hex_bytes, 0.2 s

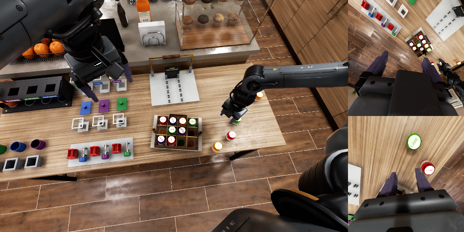R 269 732 318, 0 100 0, 66 0 -75, 49. L -170 361 248, 0 100 0, 80 0 60, 94. Base. Camera 1605, 0 91 40, 100 0 0

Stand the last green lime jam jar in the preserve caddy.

9DF8FB8668008008007A8800800800800800800000800800800
